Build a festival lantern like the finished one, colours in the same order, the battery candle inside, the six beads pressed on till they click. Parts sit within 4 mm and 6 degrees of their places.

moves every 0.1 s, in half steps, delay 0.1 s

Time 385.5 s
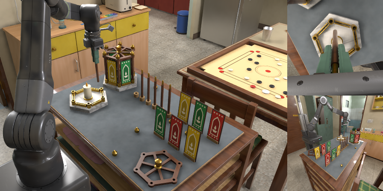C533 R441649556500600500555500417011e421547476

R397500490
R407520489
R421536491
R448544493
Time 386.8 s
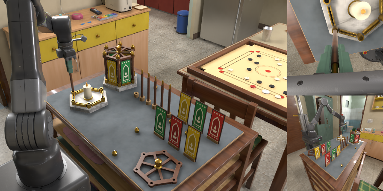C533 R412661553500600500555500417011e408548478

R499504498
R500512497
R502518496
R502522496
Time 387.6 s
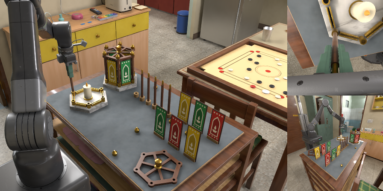C533 R412668553501600500555500417011e407550481

R500498497
hold
R500498497500500500517
hold
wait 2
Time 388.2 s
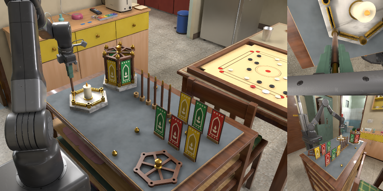C533 R412668553501600500555500417021e407551481

R500496497
R500484497
R502466499
R500438500
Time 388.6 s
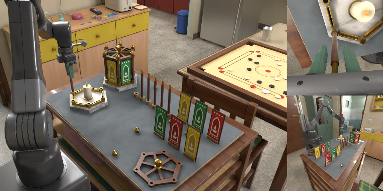C533 R412667553501600500555500417028e407550480

R503414498500502500503
R520404497500510500500
R545408495500518500500
R573432496500522500500
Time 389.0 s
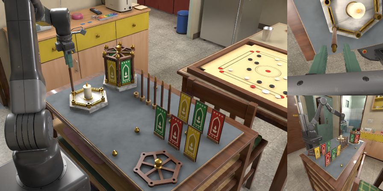C533 R414650553501600500552500415028e409545473

R594458497500524500500
R607482497500524500500
R610494494500522500500
R610504497500522500500
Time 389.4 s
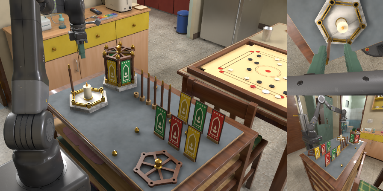C533 R432640552501600500537500407031e417543469

R610510497500522500500
R609516495500522500500
R607518494500522500500
R607520494500524500500
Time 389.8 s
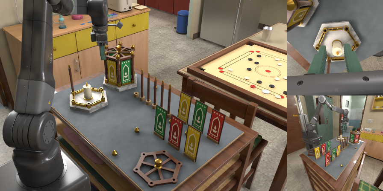C533 R456642552500600500521500402031e427545473

R607520494502524499500
R607522494502522499500
R603522495500522500500
R596524495500520500500
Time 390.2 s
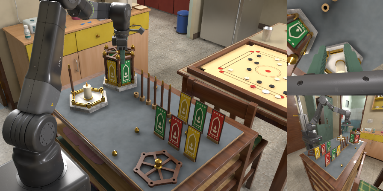C533 R480647551500600500504500400031e438550478

R583524495500518497500
R559522497500514497500
R533516497500508500500
R513510497500504500500
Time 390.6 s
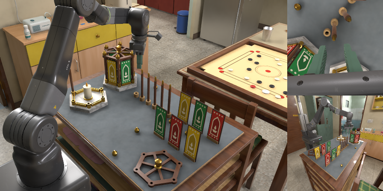C533 R497653551500600500490500400031e448557482

hold
R499498498
hold
R500500497
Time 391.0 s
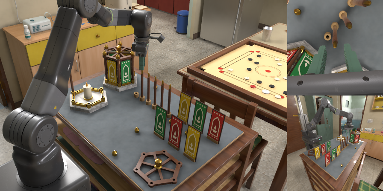C533 R499654551500600500489500401031e449558483

R500510497
R499524498
R499546498
R499560498
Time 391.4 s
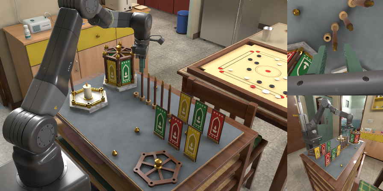C533 R499658551500600500489500401031e449559484

R500560497
R500550497
R498536497
R498526497
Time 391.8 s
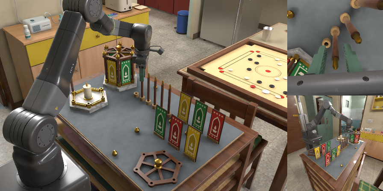C533 R499670551500600500489500401031e451563488

R499512498
hold
R500498497
R500498497500500500469
hold
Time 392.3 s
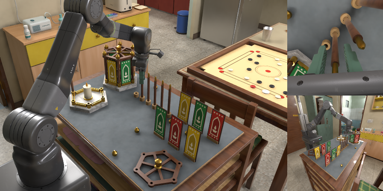C533 R499673551500600500489500401031e452564489

hold
hold
hold
hold
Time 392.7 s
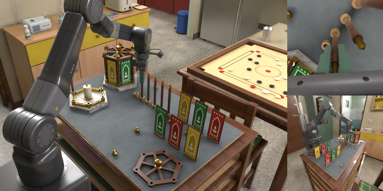C533 R499673551500600500489500401011e452564489

R500496497
R500484497
R498466497
R483450495
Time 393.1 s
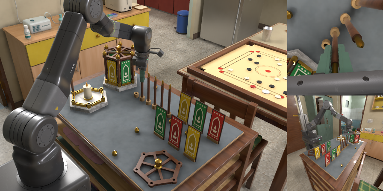C533 R499671551500600500489500401011e452564489

R464442490
R432452482
R405468476
R390482475
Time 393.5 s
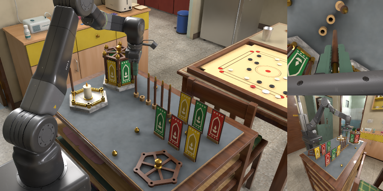C533 R492661549500600500489500401011e446557483

R389486473
R389488473
R389490473
R389492473
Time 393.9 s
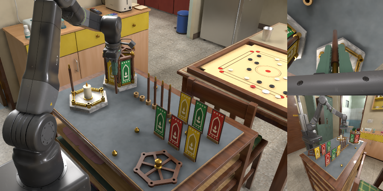C533 R465658544501600500489500401011e433548476

R391494472
R389494473
R389494473501500502500
R392496473
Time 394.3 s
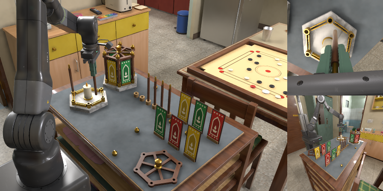C533 R441657538501600500489500401011e421542469

R398500474
R414504479
R435508483
R463516489
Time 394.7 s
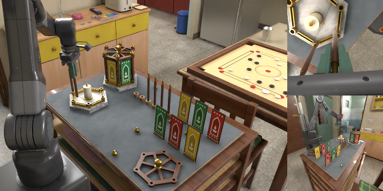C533 R420658533500600500489500401011e412539463

R483520495
R496514498
hold
hold
